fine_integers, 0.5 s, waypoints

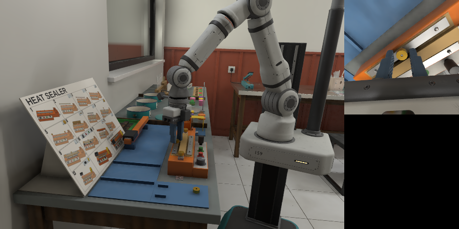R 396 -307 877, 0 0 -100, -98 21 0, 28. Base. Camera 1154 49 1201, -86 -43 -27, -45 89 3
39645,-30730,87748,-19685,24429,-17,2751,0,0,0

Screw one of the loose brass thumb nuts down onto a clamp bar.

39606,-30730,87741,-20985,23345,-81,0,-6,0,-1
